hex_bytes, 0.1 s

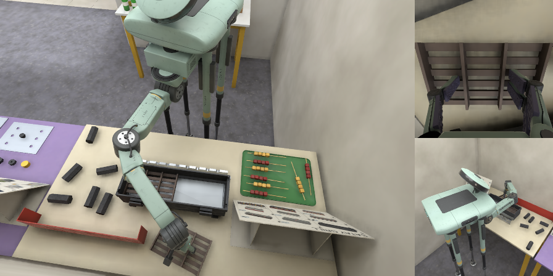R -86 964 128, 0 100 0, -91 0 42, 92. Base. Camera 985, 2 83 56, 100 -2 0

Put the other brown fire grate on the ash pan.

7FA7FD7FC80B8048063C4800800800
